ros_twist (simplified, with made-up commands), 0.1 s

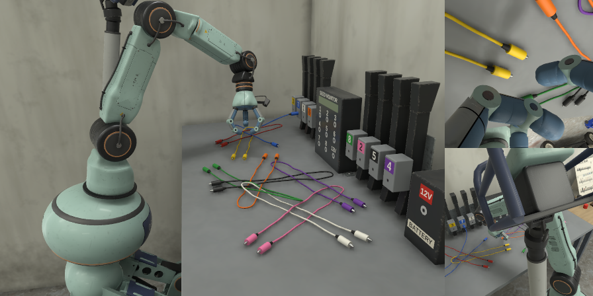R 394 87 80, -6 -36 -93, -17 -91 37, 36, tips 0 29 103, 21 12 133, -21 12 133. Base. Camera 197 -1059 447, 9 94 -33, 99 -12 -6

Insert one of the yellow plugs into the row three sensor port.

twist: {linear: {x: -0.017, y: -0.019, z: -0.085}, angular: {x: 0.07, y: -0.02, z: -0.33}}
gripper: {position: 0.035}
thumb: {thumb_x: 0.000, thumb_y: 0.000, thumb_z: 0.000}
index: {index_x: 0.000, index_y: 0.000, index_z: 0.000}
middle: {middle_x: 0.000, middle_y: 0.000, middle_z: 0.000}
cmd_vel: {linear: {x: 0.000, y: 0.000}, angular: {z: 0.00}}
